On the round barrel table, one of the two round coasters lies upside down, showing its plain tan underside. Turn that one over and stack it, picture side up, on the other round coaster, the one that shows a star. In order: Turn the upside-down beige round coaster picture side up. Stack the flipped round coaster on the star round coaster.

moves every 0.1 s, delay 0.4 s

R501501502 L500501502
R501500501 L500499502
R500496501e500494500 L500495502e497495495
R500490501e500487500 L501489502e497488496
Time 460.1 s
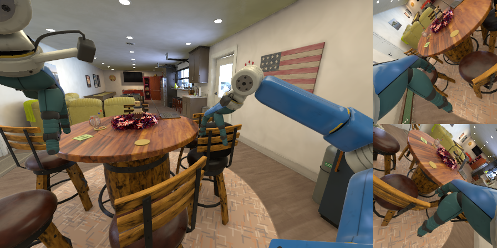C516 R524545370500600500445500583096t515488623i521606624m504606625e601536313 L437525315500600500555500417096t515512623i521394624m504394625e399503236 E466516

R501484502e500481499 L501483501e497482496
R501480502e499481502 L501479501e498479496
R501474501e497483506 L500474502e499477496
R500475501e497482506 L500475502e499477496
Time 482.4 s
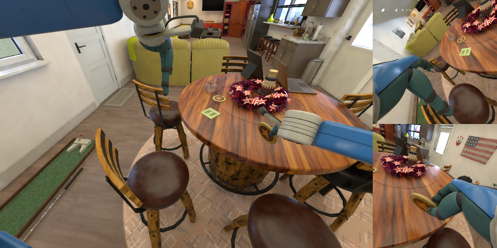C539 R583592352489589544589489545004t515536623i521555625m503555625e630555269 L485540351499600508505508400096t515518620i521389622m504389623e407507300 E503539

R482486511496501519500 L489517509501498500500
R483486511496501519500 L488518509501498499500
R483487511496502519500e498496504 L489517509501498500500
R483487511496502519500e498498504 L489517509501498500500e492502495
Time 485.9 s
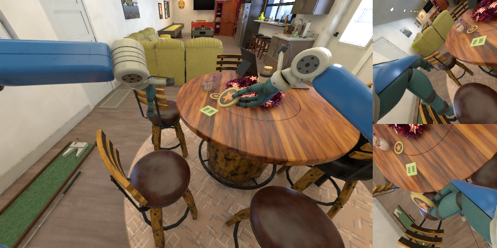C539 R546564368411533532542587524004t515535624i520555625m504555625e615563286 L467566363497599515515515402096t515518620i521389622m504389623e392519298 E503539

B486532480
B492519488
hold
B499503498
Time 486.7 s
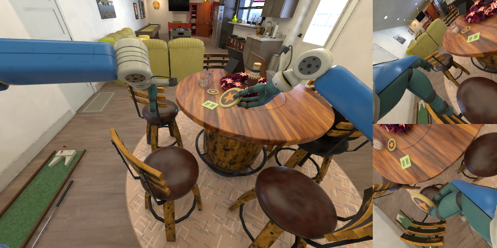C539 R549563369412535532543587525004t515535624i520555625m504555625e622563286 L470566363498599515515515402096t515518620i521389622m504389623e401519301 E503539

B499525482
B499529479
B498532475
B498535472
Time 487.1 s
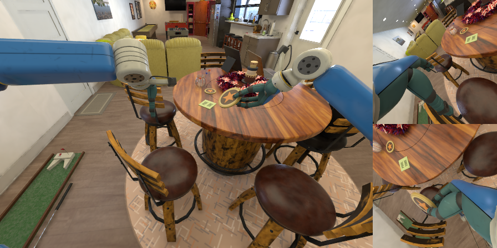C539 R547564369411533532542587524004t515535624i520555625m504555625e617563286 L469566363497599515515515402096t515518620i521389622m504389623e395519299 E503539

B498539470
B499543467
B499547464
B499550461
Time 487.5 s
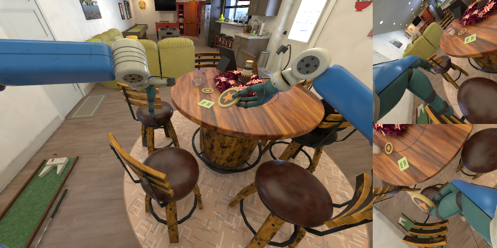C539 R547564369412534532543587525004t515535624i520555625m504555625e618563286 L468566363498599515515515402096t515518620i521389622m504389623e396519299 E503539

B499554459
B500556457
B500559454
B499561452
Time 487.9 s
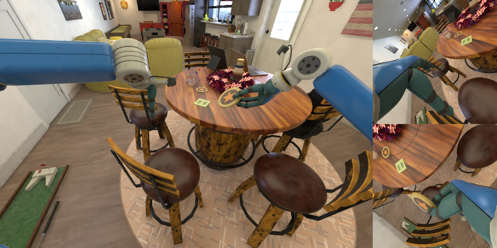C539 R548564368411534532542587525004t515535624i520555625m504555625e618563286 L469566363498599515515515402096t515518620i521389622m504389623e396519299 E503539

B498564451
B498567450
B498570448
B498570447
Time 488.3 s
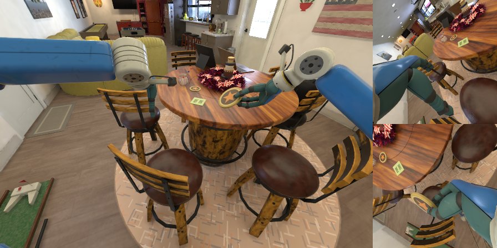C539 R549563367412534532543587524004t515535624i520555625m504555625e622563283 L470566362498599515515515402096t515518620i521389622m504389623e399518298 E503539

B498572445
B499573444
B499575443
Rt499511497 B499575443
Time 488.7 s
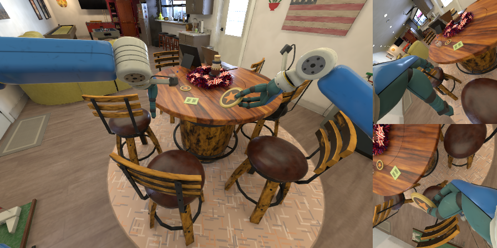C539 R549563367412534532542587525004t515535624i520555625m504555625e621563283 L470565361498599515515515402096t515518620i521389622m504389623e399518298 E503539

B499575443
B499576442
B500576442
B502576441
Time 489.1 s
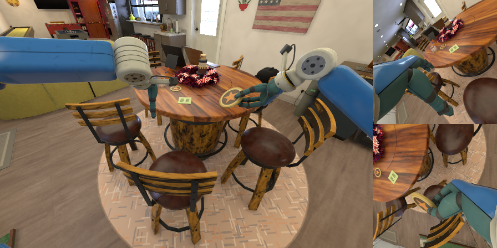C539 R549563367412534532542587525004t515535624i520555625m504555625e622563283 L470565361498599515515515402096t515518620i521389622m504389623e399518298 E503539

B502576440
B501576441
B500575442
B498574444
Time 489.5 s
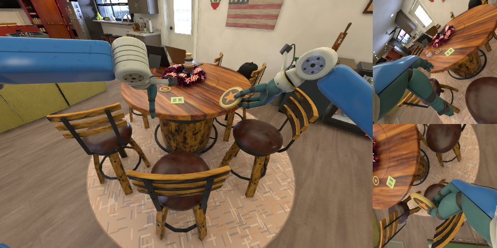C540 R548563366412534532542587524004t514535624i520554625m504555625e617562279 L470566361498599515515515402096t515518620i521389622m504389623e394517298 E503539

B497572446
B497570448
B497567449
B497566449
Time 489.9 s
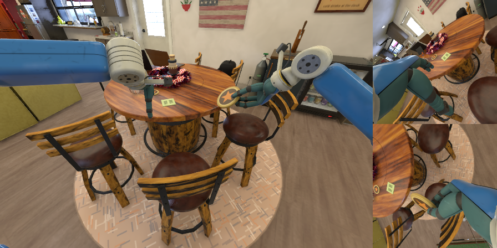C539 R545563367411534532542587525004t514535624i520554625m504555625e615562286 L466565362497599515515515402096t515518620i521389622m504389623e391518297 E503539

B498563452
B499562453
B499559455
B498556458
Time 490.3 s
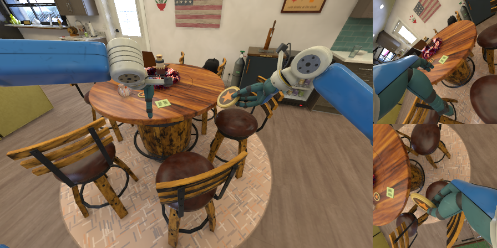C539 R546563367412534532543587525004t514535624i520554625m504555625e617562285 L467565362498599515515515402096t515518620i521389622m504389623e393518296 E503539

B498553460
B499549462
Rt501511496 B499546464
B498543467
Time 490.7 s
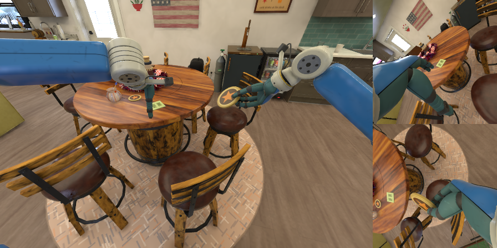C539 R546563367412534532542587525004t514535624i520554625m504555625e617562285 L467565362498599515515515402096t515518620i521389622m504389623e393518296 E503539

B498539470
B499535473
B499532476
B499528479
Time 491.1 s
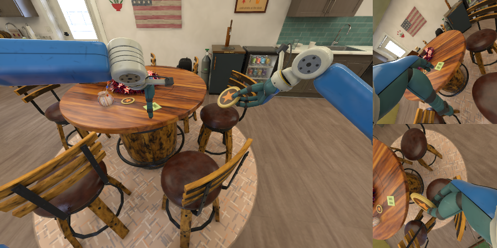C539 R546563367412534532542587525004t514535624i520554625m504555625e617562285 L467565362498599515515515402096t515518620i521389622m504389623e394518297 E503539

B499523483
L500501501 B499519486
B499514489
B499510492
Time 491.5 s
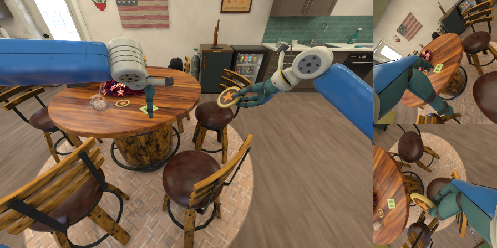C539 R546563367412534532542587525004t515535624i520554625m504555625e617562285 L467565362498599515515515402096t515518620i521389622m504389623e394518297 E503539

B499506495
hold
hold
hold
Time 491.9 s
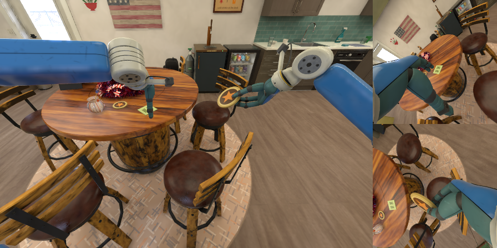C539 R546563367412534532542587525004t515535624i520554625m504555625e618562284 L467565361498599515515515402096t515518620i521389622m504389623e394518296 E503539

hold
hold
hold
Rt501511497m501493496 B500501499
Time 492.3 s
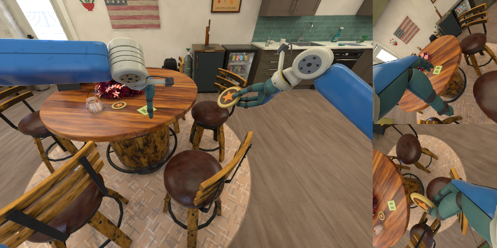C539 R546563367412534532542587525004t515535624i520554625m504555625e617562284 L467565361498599515515515402096t515518620i521389622m504389623e394518296 E503539

B501508492
B503520482
B505533471
B507543461
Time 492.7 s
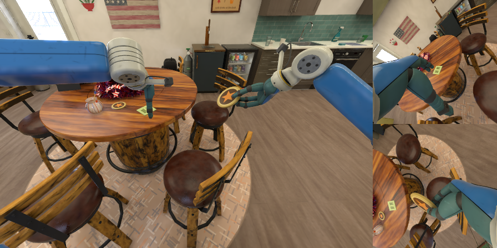C539 R546563367412534532542587524004t515535624i520554625m504555625e617562285 L467565361498599515515515402096t515518620i521389622m504389623e393518296 E503539

Rm500495497 B509551453
B511558446
B512563442
B512564441
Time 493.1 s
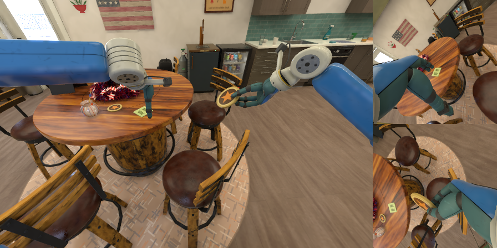C539 R544564367411533532542588525004t515534624i520554625m505554625e612562286 L465565361497599515515515402096t515518620i521389622m504389623e388518296 E503539

B511562443
B512559448
B511553453
B508544459
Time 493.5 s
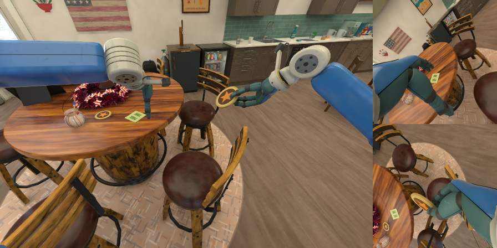C539 R544563367412534532543587525004t515534624i520554625m505554625e615562286 L465565362498599515515515402096t515518620i521389622m504389623e391519296 E503539

B505533468
B503521478
B502509490
hold
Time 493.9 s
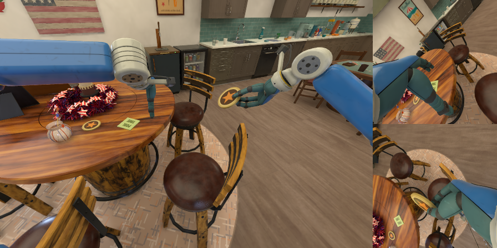C539 R548563369412534532543587525004t515534624i520554625m505554625e620563288 L469565363498599515515515402096t515518620i521389622m504389623e398519301 E503539

hold
hold
hold
hold
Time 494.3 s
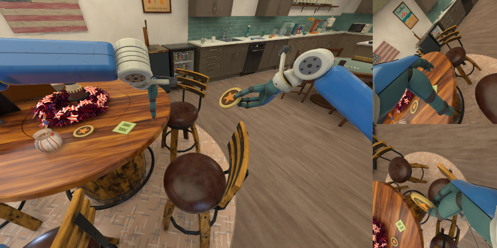C539 R549564368412535532543587524004t515534624i520554625m505554625e622563285 L470566363498599515515515402096t515518620i521389622m504389623e401519300 E503539

hold
hold
hold
hold
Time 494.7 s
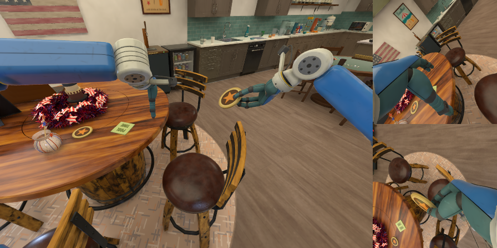C539 R548564369411534532542587524004t515534624i520554625m505554625e618563286 L469566363497599515515515402096t515518620i521389622m504389623e396519300 E503539

R491505503500499500500 L496502502500500499500
R480508503 L489503503501500499500
R467511504500498500500 L482504503502501498500
R459512505500497500500 L478504503502501497500
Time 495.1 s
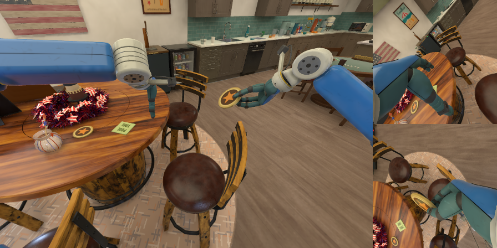C539 R548563369412534532543587525004t515534624i520554625m505554625e619563286 L469566363498599515515515402096t515518620i521389622m504389623e397519300 E503539

R453514505500497500500 L474505504502501496500
R451516506500497500500 L471505505502501496500
R450516506500497500500 L469506505503501496500
R450517506500497500500 L468505504503502495500
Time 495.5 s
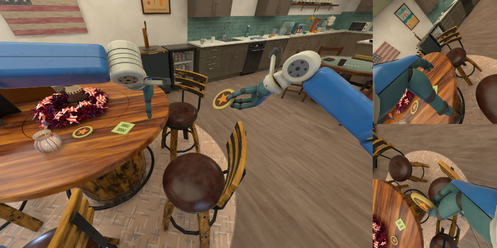C539 R540566369411534531542587525004t515534624i520554625m505554625e615565290 L465566364499599516514516402096t515518620i521389622m504389623e393520297 E503539

R451516505500496500500 L467506504503502495500
R451517505500496500500 L467506504503501495500
R451516505500497500500 L467506505503501496500
R451517506500497500500 L467505505503501496500
